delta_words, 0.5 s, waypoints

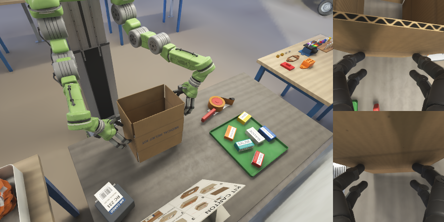R -162 749 520, 48 81 33, 51 4 -86, 86, tips 19 -51 146, 18 51 146, -18 51 147, -18 -50 147. L 112 708 687, -40 90 -20, -52 -4 85, 86, tips 19 51 147, 18 -51 147, -18 -51 147, -18 51 147. Base. Camera 910, 5 73 68, 100 -7 0

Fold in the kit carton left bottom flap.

R down 21 away 12 tipaway 6 ccw 1 tipleft 3 open 2t501498501i500500501m500500500r500500500 L left 6 down 24 away 1 tipaway 6 tipleft 3 open 1t501499500i500499500m500500500r500500500 B500500500
